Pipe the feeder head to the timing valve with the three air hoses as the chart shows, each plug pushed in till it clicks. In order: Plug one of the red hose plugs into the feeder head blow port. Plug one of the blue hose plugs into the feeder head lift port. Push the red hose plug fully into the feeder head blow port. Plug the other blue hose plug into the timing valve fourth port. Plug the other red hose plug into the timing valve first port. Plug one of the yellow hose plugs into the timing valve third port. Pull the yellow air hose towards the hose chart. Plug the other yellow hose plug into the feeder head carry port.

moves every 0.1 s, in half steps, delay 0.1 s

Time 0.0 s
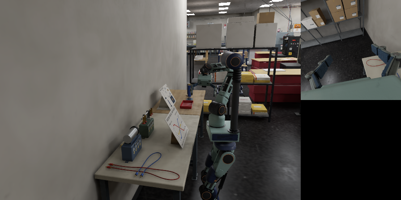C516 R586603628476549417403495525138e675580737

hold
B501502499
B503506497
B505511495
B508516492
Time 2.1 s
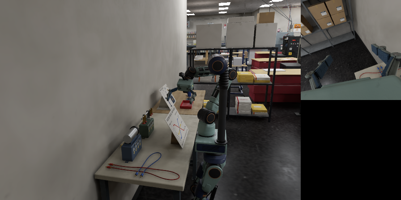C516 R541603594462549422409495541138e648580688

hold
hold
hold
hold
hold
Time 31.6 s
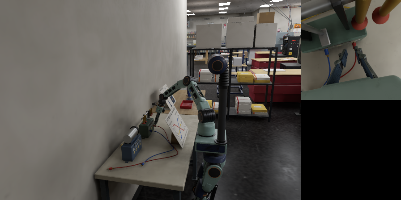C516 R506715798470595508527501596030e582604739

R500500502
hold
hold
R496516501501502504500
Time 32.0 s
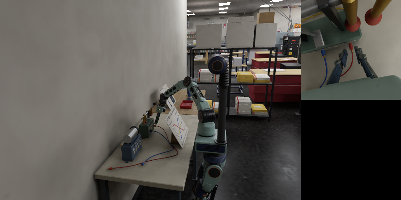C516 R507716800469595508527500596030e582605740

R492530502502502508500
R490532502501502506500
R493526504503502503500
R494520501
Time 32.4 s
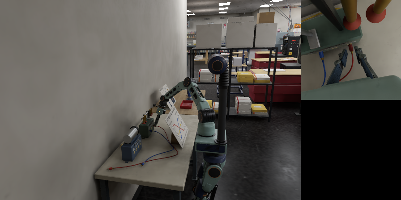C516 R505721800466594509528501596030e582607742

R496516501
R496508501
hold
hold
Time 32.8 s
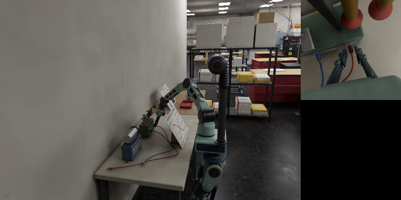C516 R504724800466593510528500596030e581609742

R500500500500500502470
hold
hold
hold
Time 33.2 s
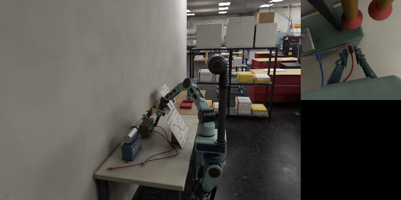C516 R504724800465593511528500596020e582609743

hold
hold
hold
hold
R500498500497498495500
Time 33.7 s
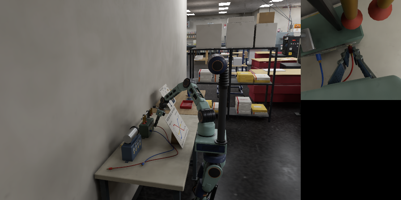C516 R504724801465593511528500596015e582609743

R498496500496496493500
R490496502502496498500
R480496504
R477496505503498505500
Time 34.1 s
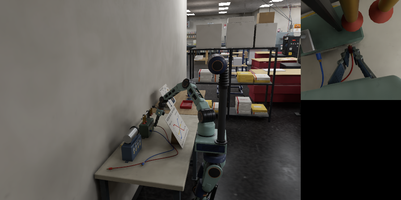C516 R504724801468594509527500596015e580610742

R473498506
R470498504
R466498505504500507500
hold
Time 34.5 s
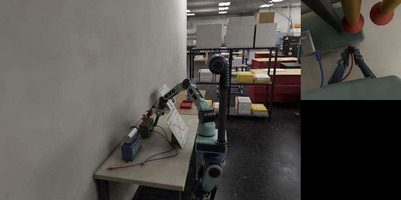C516 R503724801467594509526500597015e579611743

hold
R490498502500500502500
R502498500498500498500
R506498499498500498500
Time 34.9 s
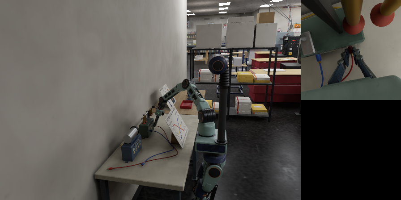C516 R503724801468594509526499597015e579611743

hold
hold
R503500497500500498515
hold
hold
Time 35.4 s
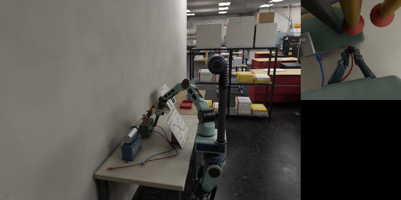C516 R503724801468595509526500596016e579611743

hold
hold
hold
R503488495500498500500
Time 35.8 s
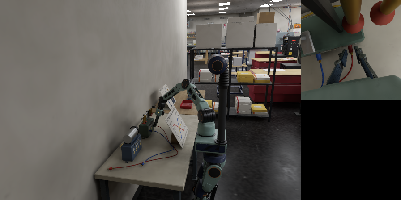C516 R504724801469595508526500596030e579611742

R507470484500496498500
R504460460497490495500
R493464430492482492500
R484480409491476488500
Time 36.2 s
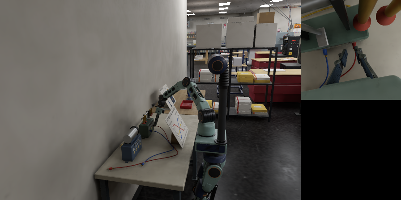C516 R504717794471596505521501598030e580606740

R479494402493474487500
R476504399494472489500
R476508399492472493500
R478508398493472495500e489492486
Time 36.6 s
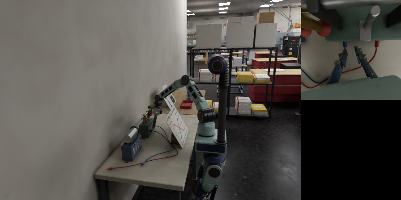C516 R499716773479598495501505600030e576601734

R480508400495470497500e491492488
R482508398496470501500
R482508398495472505500
R486508399495472507500
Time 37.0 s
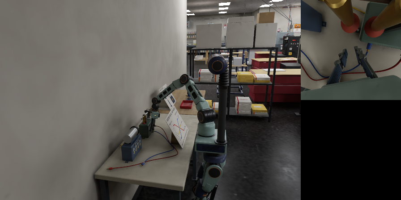C516 R495718750481597488479508597030e573598731

R487506401494472510500
R486504399494472511500
R486504399494474511500
R484504399494474511500
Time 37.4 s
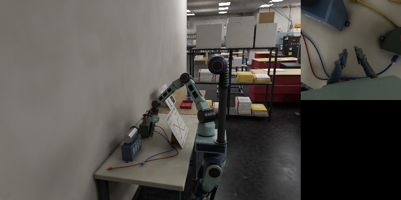C516 R491719728477595481458508590030e573596728

R484504397492472512500
R485502401492474512500
R483500401494474511500
R481500396494472511500
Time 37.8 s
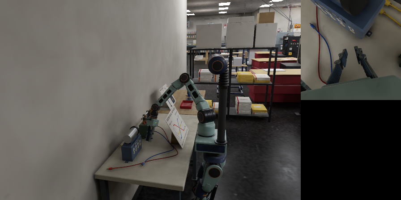C516 R488720705474592471440508580030e572596728

R482500399494474511500
R484498399492474512500
R486496399492474512500
R486496399492474512500
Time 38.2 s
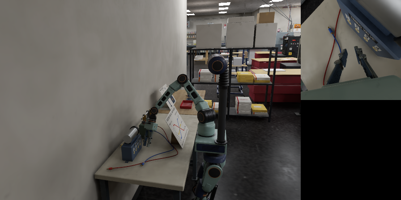C516 R484720682472588462425504566030e566598727

R488498396490474510500
R488500398490474510500
R489504400490476510500
R491518410490478508500
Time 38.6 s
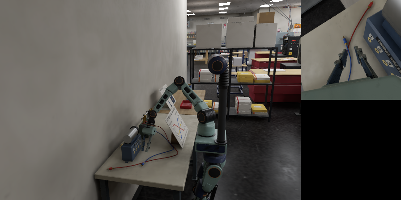C516 R481719659474584452413501549030e559603726

R493538432491482506500
R495538460495490505500
R499520484497496503500
hold
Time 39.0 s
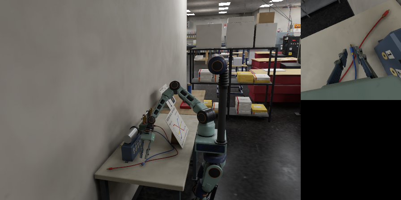C516 R479726646477580445408500539030e549612726

hold
hold
R498518492502502500500
R499536486
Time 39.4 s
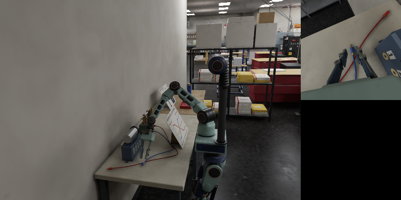C516 R479727646476580444408500539030e549614727

R499542486500502500500
R499536494
R500528498
R500520498
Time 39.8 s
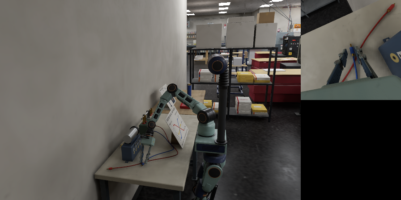C516 R479735644476580445408500540030e544618725

R500510500
R500510500500500498470
hold
hold
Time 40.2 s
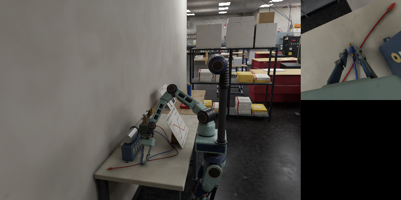C516 R479736644475579445409499541024e543619725

hold
hold
hold
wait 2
R508494498
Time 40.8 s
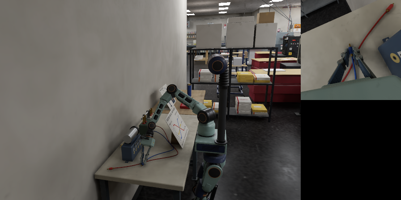C516 R478736644474579445409499541015e543619725

R509484496
R515484493
R525494491
R519508492
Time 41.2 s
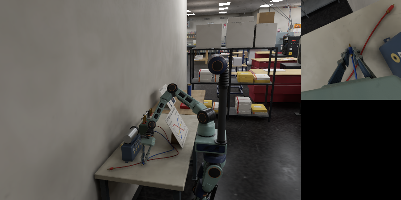C516 R480734643476580445408500540015e544617725

R507516496500500500510
R500512500500500500507
hold
hold
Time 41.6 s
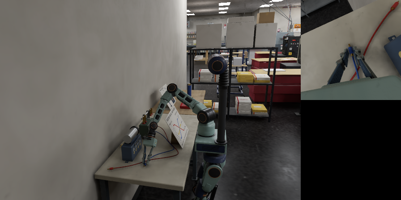C516 R483736642476580445409500540022e544617724

R500500500
R500504500
R500508500500500500478
hold
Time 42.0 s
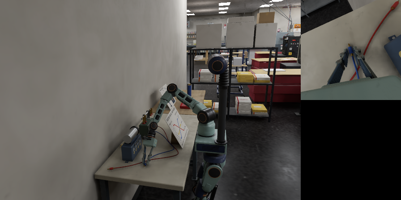C516 R483737642476580445409500540020e544617724

hold
hold
hold
hold
R497472507503504497500
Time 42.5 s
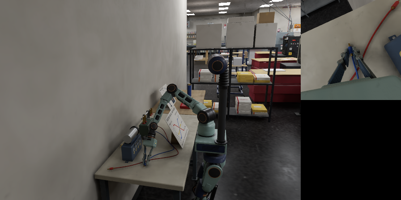C516 R483737642476580445409500540015e544618724

R495444515507512496500
R491448526509520494500
R489468535510528490500
R490486541512534487500
